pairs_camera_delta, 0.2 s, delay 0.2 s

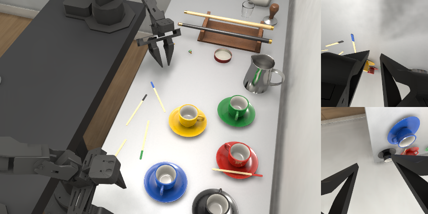R -91 205 703, 64 54 55, 15 -79 60, 66. L 16 -150 1099, 24 95 21, 92 -30 27, 22. Camera 835, 0 -60 -80

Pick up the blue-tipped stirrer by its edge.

L: position x=-31 y=+19 z=-18 rotation rx=+4.4 ry=-0.1 rz=+2.3
